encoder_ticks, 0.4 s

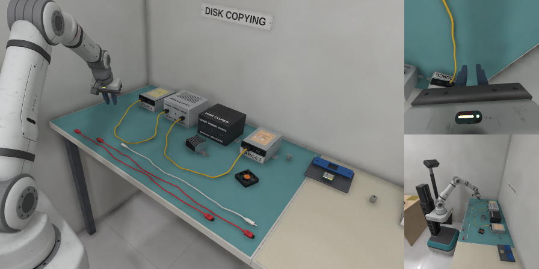R joints -42 39 88 0 33 0, 565 455 91, 26 24 -94, -66 75 0, 21. Torso joints 409. Base. Camera 44 -546 637, 63 56 -54, 70 -72 7
1571,2488,3044,2051,2423,2050,21,409,0,0,2048

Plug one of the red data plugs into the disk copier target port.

1527,2390,3223,2233,2373,1652,21,409,0,0,2048
